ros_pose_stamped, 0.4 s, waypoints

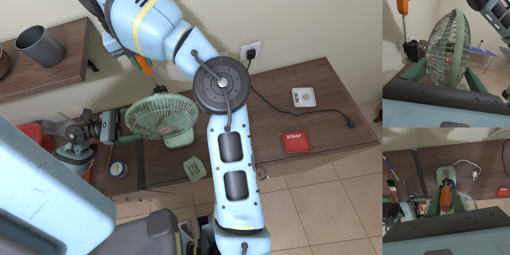R 596 -158 404, 2 -1 -100, 4 -100 1, 25. L 480 -63 281, -13 -99 -7, -99 13 0, 93. Base. Camera 170 -266 786, 42 6 -91, -26 -95 -18
right_pose: {position: {x: 0.5959, y: -0.1581, z: 0.4042}, orientation: {x: 1.000, y: 0.018, z: 0.009, w: 0.006}}
right_gripper: {position: 0.0248}
left_pose: {position: {x: 0.4795, y: -0.0628, z: 0.2814}, orientation: {x: 0.481, y: -0.550, z: 0.451, w: 0.512}}
left_gripper: {position: 0.0925}
base: {forward: 0.0000, left: 0.0000, turn_left: 0.000}

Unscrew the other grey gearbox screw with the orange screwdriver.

right_pose: {position: {x: 0.5991, y: -0.1587, z: 0.4044}, orientation: {x: 0.958, y: -0.285, z: 0.004, w: 0.002}}
right_gripper: {position: 0.0000}
left_pose: {position: {x: 0.4807, y: -0.0623, z: 0.2807}, orientation: {x: 0.481, y: -0.550, z: 0.451, w: 0.512}}
left_gripper: {position: 0.0924}
